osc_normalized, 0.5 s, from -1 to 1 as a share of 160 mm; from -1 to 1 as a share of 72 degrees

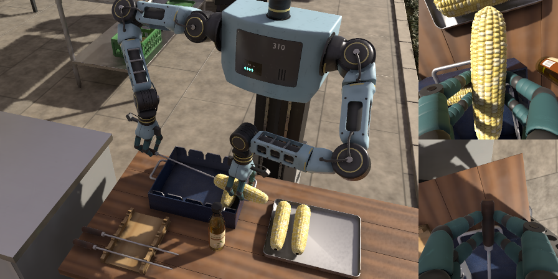R 245 -373 125, 0 -7 -100, -100 5 0, 11, tips 18 -14 130, 19 14 130, -19 14 131, -19 -14 131. L 262 4 118, 0 0 -100, 100 -5 0, 39, tips 19 28 131, 19 -27 131, -19 -27 131, -19 28 131. Base. Camera 1095 347 1068, -68 -37 -64, -48 88 -1

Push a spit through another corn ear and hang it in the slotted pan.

[0.011, 0.317, 0.001, 0.000, 0.000, 0.000, 1.00, 0.000, 0.000, 0.000, 0.000, 0.000, 0.000, 0.000, 0.000, 0.000, 0.000, 0.000, 0.000, -0.012, -0.374, 0.003, 0.000, 0.000, 0.000, 0.57, 0.000, 0.000, 0.000, 0.000, 0.000, 0.000, 0.000, 0.000, 0.000, 0.000, 0.000, 0.000, 0.000, 0.000, 0.000]
